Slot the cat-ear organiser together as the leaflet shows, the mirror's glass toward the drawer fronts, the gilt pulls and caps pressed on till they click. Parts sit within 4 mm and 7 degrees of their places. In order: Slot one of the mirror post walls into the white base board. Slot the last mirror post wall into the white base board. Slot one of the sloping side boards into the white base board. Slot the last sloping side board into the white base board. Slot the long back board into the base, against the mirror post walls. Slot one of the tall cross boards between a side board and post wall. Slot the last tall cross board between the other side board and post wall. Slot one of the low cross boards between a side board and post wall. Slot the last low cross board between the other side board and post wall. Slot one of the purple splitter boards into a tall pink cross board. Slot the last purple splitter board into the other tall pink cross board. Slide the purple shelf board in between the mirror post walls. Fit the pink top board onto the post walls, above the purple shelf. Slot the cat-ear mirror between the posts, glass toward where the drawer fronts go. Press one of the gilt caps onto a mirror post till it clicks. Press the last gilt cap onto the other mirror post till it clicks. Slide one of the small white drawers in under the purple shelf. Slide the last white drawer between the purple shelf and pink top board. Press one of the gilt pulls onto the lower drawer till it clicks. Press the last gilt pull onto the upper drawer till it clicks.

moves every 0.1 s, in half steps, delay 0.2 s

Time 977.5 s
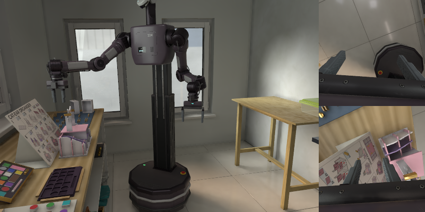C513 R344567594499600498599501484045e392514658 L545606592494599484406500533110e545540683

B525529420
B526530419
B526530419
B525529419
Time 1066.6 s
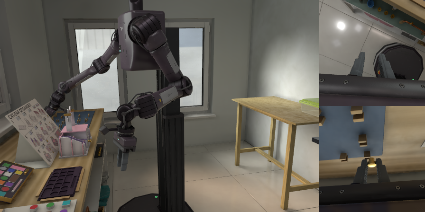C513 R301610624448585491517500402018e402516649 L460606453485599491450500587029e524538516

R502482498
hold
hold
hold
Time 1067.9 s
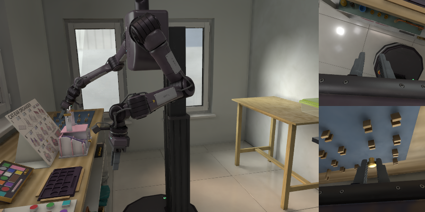C513 R328607655447585501498500400018e433514661 L450606456484598494468500595029e525538505

B479519429
B480518434
B482516442
B485513452
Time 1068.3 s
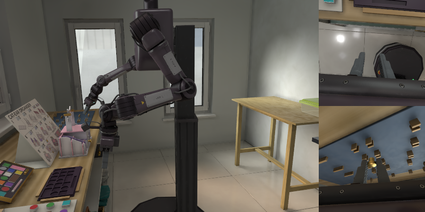C513 R363607681449585512477499403018e467514664 L440606460483599498489500599029e524538493

B488509464
B493505478
hold
hold
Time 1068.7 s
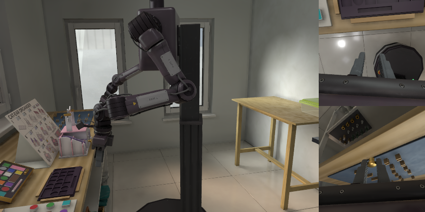C513 R385606691450585518465500406018e485514663 L435606464483599500500500600029e522538486

hold
hold
hold
hold
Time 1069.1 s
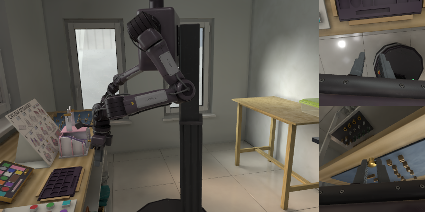C513 R384607692451585518465499406018e485514663 L435606464483599500500500600029e522538486

hold
hold
hold
hold
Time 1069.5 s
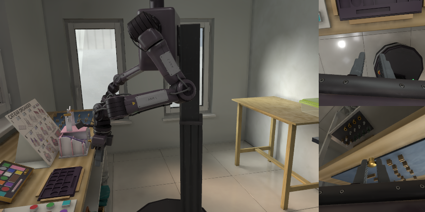C513 R385607692450585518465500406018e485514663 L435606464483598500500500600029e522538486

R506496475491510502500 L486484505501502504500
R510496450481520502500 L471466514501502512500
R513500428470528503500 L451450522502502519500
R516500411462536503500 L438440527502504523500
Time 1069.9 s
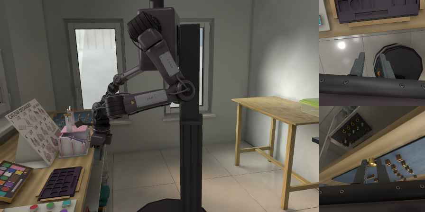C513 R385607688451586516461495408018e486514664 L433603465480598500501500600029e522539487

R516500401460540503500 L430432530502506523500
R516498398457542502500 L425428534504506525500
R516500398455542504500 L425428534504504525500
R514498399458542504500 L427428532502504526500
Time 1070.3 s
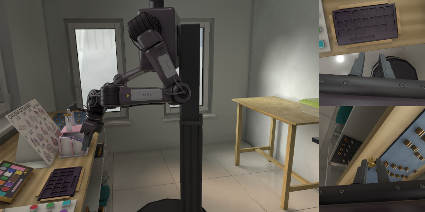C513 R388607666452588503435467432018e493519662 L417588473462592503505499600029e515542490

R516498398458542504500 L427428532502506526500
R514498399458542504500 L427426532502506526500
R514498399457542502500 L427426532503506528500
R514498399455542504500e533540460 L427426532505504526500
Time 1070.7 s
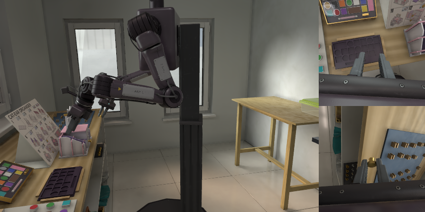C513 R391607644448585491420448470018e500525658 L400572480445583506509499600029e507545491

R514498399456542505500 L428424534502504526500
R513496400458542504500 L430424533502506526500
R513494400458542504500 L430426537504506525500
R512498399458542504500 L434432545502506523500
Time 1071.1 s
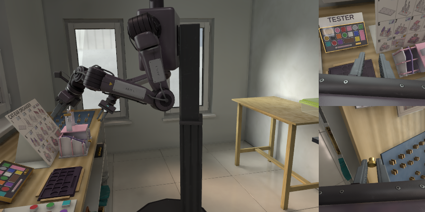C513 R394606622442579481419444515018e508533649 L384555488430571510513499599029e498547490

R511498402458542504500 L450454563501506514500
R512496403458540504500 L471478582498506504500
R514496402458540504500 L500510590496504491500
R513496400458542504500 L526538588496504481500
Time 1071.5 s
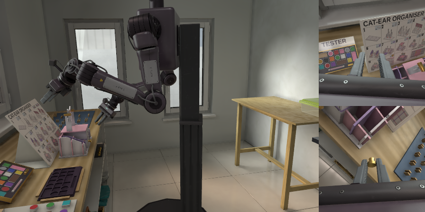C513 R396606601433571477431454556018e516540635 L372545502424564514518500598029e492548484

R514494402458542504500 L540554583495504476500
R514496402458542504500 L544558582495504474500
R512496409459542506500 L544556582494504472500
R511496414461538504500 L542556583494504472500
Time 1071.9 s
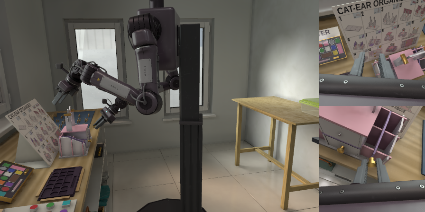C513 R399605579424561478456476586018e524545615 L379556521437576513520500598029e486546473

R509498436470530503500 L542554583495504474500
R508498454481520502500 L542554583495504474500
R507498472488512501500 L541556584495504474500
R504498485493508500500 L534558579495504476500
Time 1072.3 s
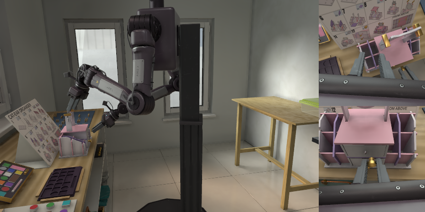C513 R401605564418555483478496597018e527545599 L388568539454588511523500597029e478547477

R502498493 L511566572497502482500
R503500498498500501500 L486574558498502491500
L470578547499502496500
L465572536
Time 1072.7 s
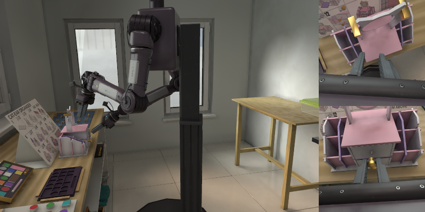C513 R401605562418554484481500598018e528544596 L390583554466594508525500597029e470547486

L478552521
L493528508
L500516500
L502510499
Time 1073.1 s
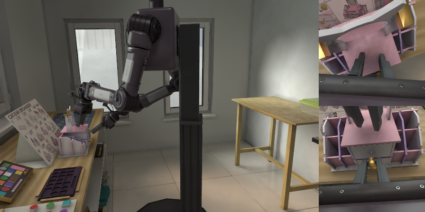C513 R401605562417554484481500598018e528544596 L385595560467594508525500597029e464546488

L502510499
R500498500 L502512499
L500516497
L500520497
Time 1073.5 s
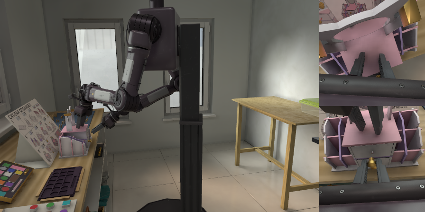C513 R401605562417554484481500598018e528544596 L385597560467594509525500597029e464546488

hold
hold
hold
hold
R498500501
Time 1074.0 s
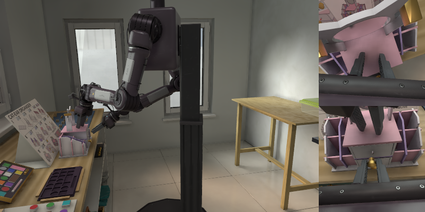C513 R401605562417554484481500598018e527545596 L385597560466594509525500597029e463546488

R497500502
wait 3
R497500500
R493500500
R490500500
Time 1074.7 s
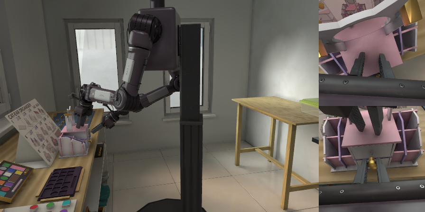C513 R401605563417554484481500598018e527545596 L385597560466594509525500597029e463546488

R490502500
R493500500
R494498499
R496498498
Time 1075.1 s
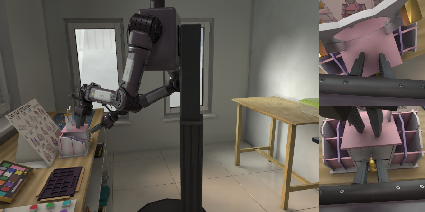C513 R399605563417554484481500598018e525545596 L385597560466594509525500597029e463546488

R496500498
R494500499
R494500499
R494500499
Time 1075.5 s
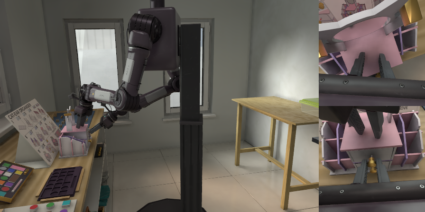C513 R398605562417554484481500598018e524545596 L385597560466594509525500597029e463546488

R494500499
hold
hold
hold
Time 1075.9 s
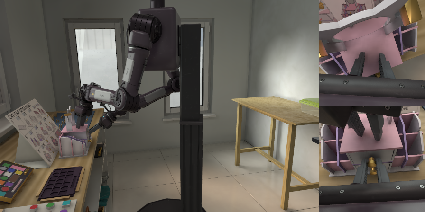C513 R397605562417554484481500598018e523546596 L385597560466594509525500597029e463546488

hold
R494500499
R489500498
R488500497
R485498496
R485498496
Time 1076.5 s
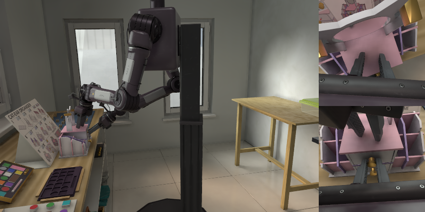C513 R396605562418554484481500598018e522546595 L385597560466594509525500597029e463546488

R483498498
hold
hold
R492498499
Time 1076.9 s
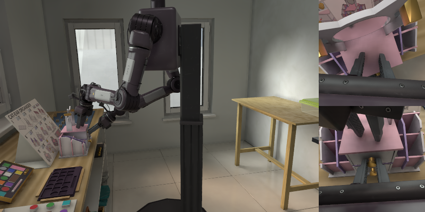C513 R396605562418555484481500598018e522546595 L385597560466594509525500597029e463546488

R497500500500500500512
hold
R497502500
hold
hold
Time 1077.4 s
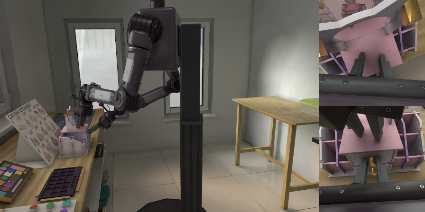C513 R396605562418555484481500598023e522546595 L385597560466594509525500597029e463546488

R500498500
hold
hold
hold
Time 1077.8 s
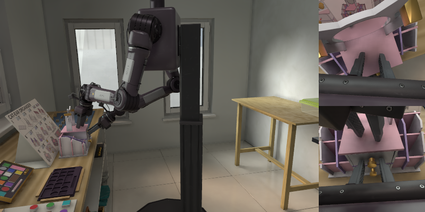C513 R396606562418555484481500598030e522546595 L385597560466594509525500597029e463546488

R518488504e523494498 L507488492500500500500
R539472508500500500510 L516456488
R554446509 L529426478
R559424508500500500530 L541416462501500504500
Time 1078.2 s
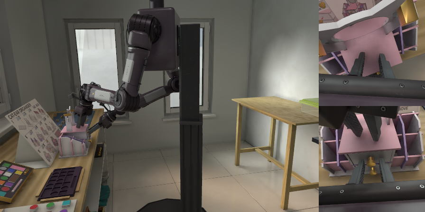C513 R398604563418555484481500598030e524546595 L385595559467594509525500597029e464546488

R553412508 L531416444502500509500
R542412509501500502540 L510420433502498513500
R528430507 L484430422503496518500
R518450504 L466438418505496524500
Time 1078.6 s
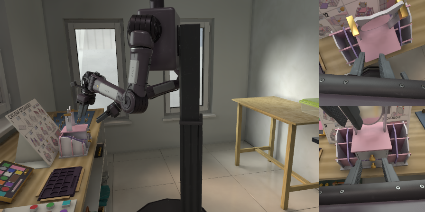C513 R411585565418555484481500598056e541539599 L392575548461591510525500597029e475547481

R511474502 L459440416505498526500
L461440414506498528500
L461440414506496528500
L459438416504496529500e531496492
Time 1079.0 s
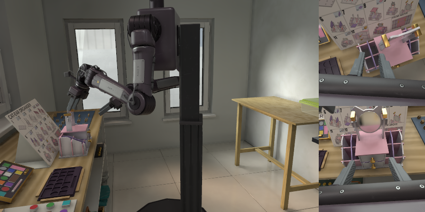C513 R413578565418555484481500598070e544537599 L383561529444582513523500597029e483547474

L459438418506496528500e527500510
L459440416506496528500e524506535
L462440419505496526500e514508549
R501498502 L467444422504496525500e499506546
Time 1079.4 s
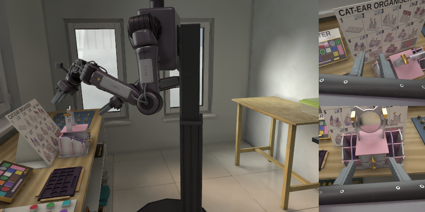C513 R413578565418555484481499598070e544537599 L374548511428568515520500598029e490547478

L473454438503496520500
L481466454504498515500
L492480476502498509500
hold
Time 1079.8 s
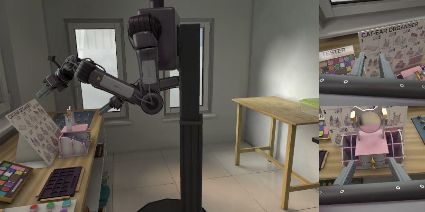C513 R413578565418555484481500598070e544537599 L368538497418556515518500598029e489548486

hold
L503498500500500500500
hold
R503500500
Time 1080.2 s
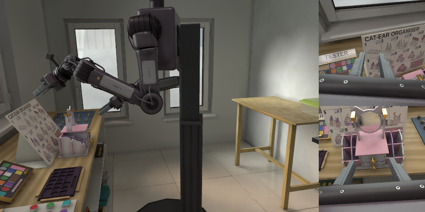C513 R413578565418555484481500598070e544537599 L367538496417554515517500598029e489548486

hold
R504500502
L502498503
hold
hold
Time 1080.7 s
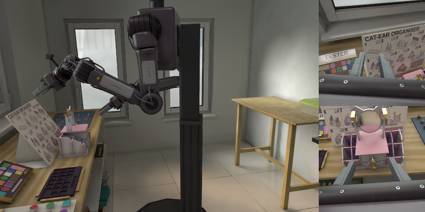C513 R413578566418555484481499598070e544536599 L367538496417555515517500598029e489548486

hold
hold
hold
R503498500
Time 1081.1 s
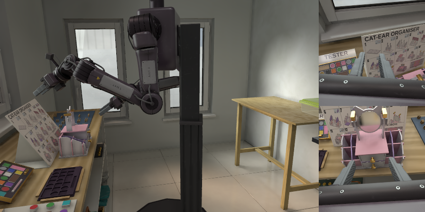C513 R413578566418555484481500598070e544536599 L367538496417555515517500598029e489548486

hold
hold
hold
hold
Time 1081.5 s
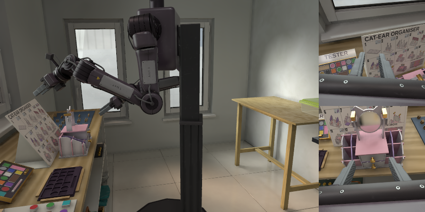C513 R413578566418555484481500598070e544536599 L367538496417555515517500598029e489548486

done
